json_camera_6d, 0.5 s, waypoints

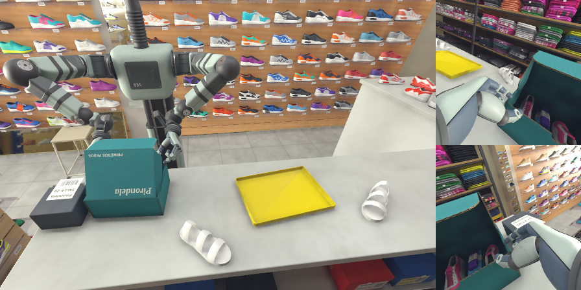R -400 69 728, 70 67 -24, -66 47 -59, 17, tips 13 19 105, 12 60 106, 6 36 62, -8 34 55. L -201 50 744, -53 77 -36, -82 -35 46, 16, tips 13 -19 104, 13 -60 105, 6 -36 62, -8 -34 55. Base. Camera 586, -1 -81 -59
{"right": {"position": [-0.400, 0.069, 0.728], "rotation": [0.280, -0.569, -0.773, -0.660, 0.471, -0.585], "gripper": 0.017, "thumb": [0.013, 0.019, 0.105], "index": [0.012, 0.060, 0.106], "middle": [0.006, 0.036, 0.062], "ring": [-0.008, 0.034, 0.055]}, "left": {"position": [-0.201, 0.050, 0.744], "rotation": [-0.230, -0.539, -0.810, -0.815, -0.348, 0.463], "gripper": 0.016, "thumb": [0.013, -0.019, 0.104], "index": [0.013, -0.060, 0.105], "middle": [0.006, -0.036, 0.062], "ring": [-0.008, -0.034, 0.055]}, "base": [0.000, 0.000, 0.000]}

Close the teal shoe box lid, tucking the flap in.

{"right": {"position": [-0.437, 0.051, 0.714], "rotation": [0.308, -0.595, -0.742, -0.583, 0.499, -0.641], "gripper": 0.016, "thumb": [0.013, 0.019, 0.104], "index": [0.012, 0.059, 0.106], "middle": [0.006, 0.036, 0.062], "ring": [-0.008, 0.034, 0.055]}, "left": {"position": [-0.170, 0.030, 0.744], "rotation": [-0.261, -0.546, -0.796, -0.756, -0.397, 0.520], "gripper": 0.016, "thumb": [0.013, -0.019, 0.104], "index": [0.013, -0.060, 0.105], "middle": [0.006, -0.036, 0.062], "ring": [-0.008, -0.034, 0.055]}, "base": [0.000, 0.000, 0.000]}
